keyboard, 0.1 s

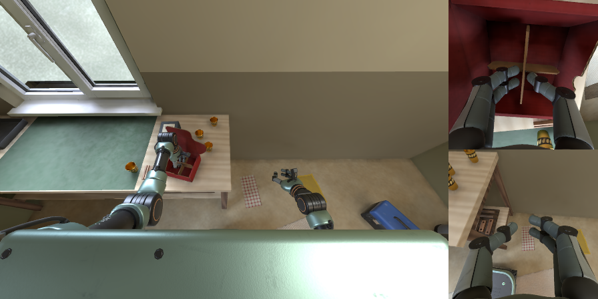R 280 697 296, -11 64 76, 99 0 15, 18, tips 0 -18 146, 12 17 146, -12 17 146. L -253 787 403, 1 100 2, -24 2 -97, 12, tips 0 15 146, 12 -14 147, -12 -14 147. Base. Head 0 57. Camera 847, 0 85 53, 100 0 0

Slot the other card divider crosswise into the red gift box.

L> r2
